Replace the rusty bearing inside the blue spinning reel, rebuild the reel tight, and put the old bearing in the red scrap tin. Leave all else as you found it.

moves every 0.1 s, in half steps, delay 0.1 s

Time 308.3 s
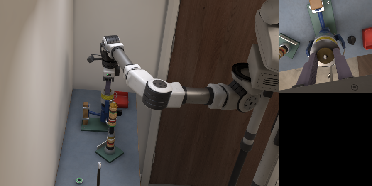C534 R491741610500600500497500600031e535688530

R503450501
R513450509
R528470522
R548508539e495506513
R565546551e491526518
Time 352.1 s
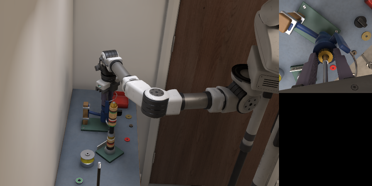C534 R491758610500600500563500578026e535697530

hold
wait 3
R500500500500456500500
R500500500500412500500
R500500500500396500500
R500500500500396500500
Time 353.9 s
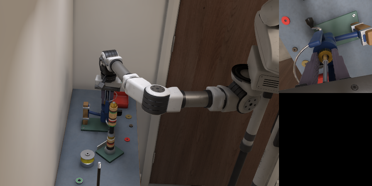C534 R491758610500600500400500498025e535694530

R498500501499394503500
R498500501498394501500
R498500501499394503500
R498500501499394503500
R498500501499394503500
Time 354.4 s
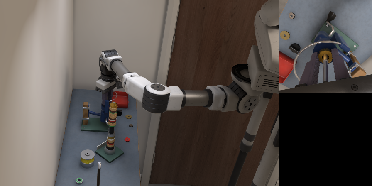C534 R491758610500600500446500416025e535692531

R498500501499394503500
R498500501498394501500
R498500501498394501500e499500503
R498500501498394501500
R498500501498394501500
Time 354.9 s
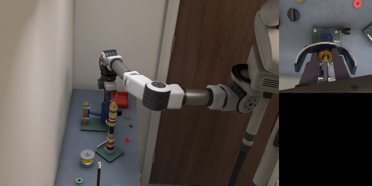C534 R491758610500600500541500409025e535691531

R498500501498394501500
R500500500498394501500
R499500498500394500500
R499500498500402500510
R500500500498438501500
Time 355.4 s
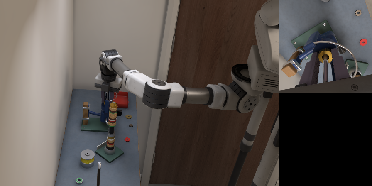C534 R491758610500600500599500483025e535688531

R500500500498476501500
hold
hold
hold
R500500500500544500500
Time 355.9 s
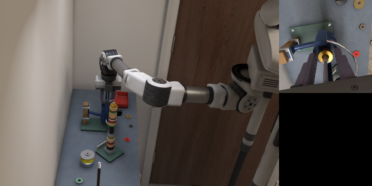C534 R491758610500600500599500511035e535687532

R500500500502588499500
R500500500502604499500
R500500500500604500500
R500500500500606500500
R500500500500606500500
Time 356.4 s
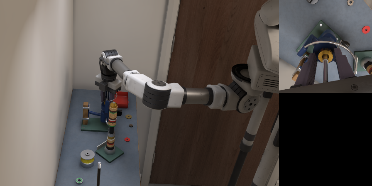C534 R491758610500600500577500436035e535689531

R500500500500606500500
R500500500500606500500
R500500500500604500500
R500500500500604500500
R500500500499606498500
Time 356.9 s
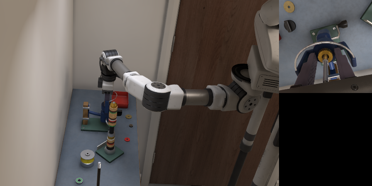C534 R491758610500600500491500400035e535691531

R500500500499606498500e497514504
R498500501500606500500
R498500501502604499500
R500500500502604499500
R500500500500606500500
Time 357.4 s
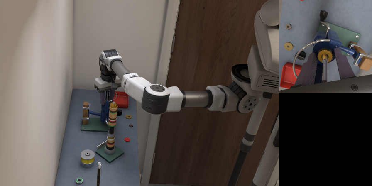C534 R491758610500600500412500452035e535693530

R500500500500606500500
R500500500500606500500
R500500500500604500500
R500500500499604498500
R500500500499606498500
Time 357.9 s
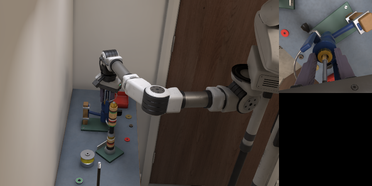C534 R491758610500600500411500546035e535695530

R500500500500606500500
R500500500500606500500
R500500500500606500500
R500500500500604500500
R500500500500604500500
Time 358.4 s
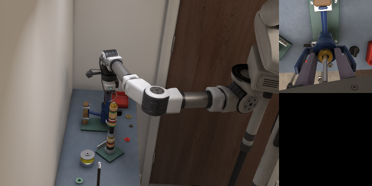C534 R491758610500600500489500599035e535695530

R500500500499606498500e500510500
R500500500499600498465
R500502500500564500500
R500500500500528500500
hold
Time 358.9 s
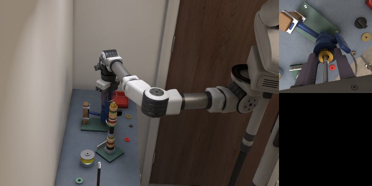C534 R491758610500600500562500579031e535697530

hold
hold
hold
R500500500500456500500
R500500500500414500500
R500500500500396500500
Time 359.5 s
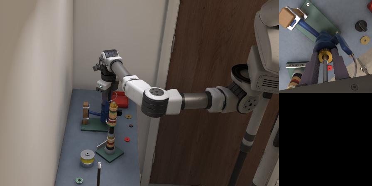C534 R491758610500600500545500589024e535697530

R500500500500396500500
R500500500500396500500
R500500500500396500500
R500500500498394501500
R500500500498394501500
